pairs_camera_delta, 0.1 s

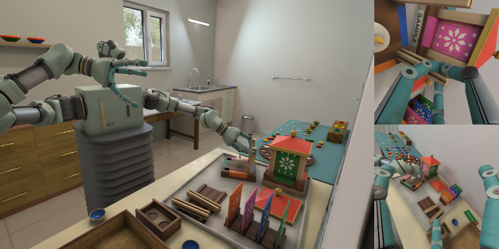R -156 -145 651, 95 24 21, 6 51 -86, 142, tips 0 -82 147, 71 41 147, -71 41 147. L 294 121 891, 79 60 -11, 61 -76 24, 12, tips 0 9 145, 6 2 144, -25 -9 146. Base. Camera 521, 1 -96 -30

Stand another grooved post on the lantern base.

R: position x=+1 y=+1 z=+0 rotation rx=+0.0 ry=+0.0 rz=+0.1 | L: position x=-1 y=+12 z=+2 rotation rx=+0.7 ry=-0.1 rz=+1.1 grip=-12 thumb thumb_x=+0 thumb_y=+10 thumb_z=+1 index index_x=+3 index_y=-7 index_z=+0 middle middle_x=-2 middle_y=-2 middle_z=-1 | base forward=+0 left=+0 turn_left=+0.0
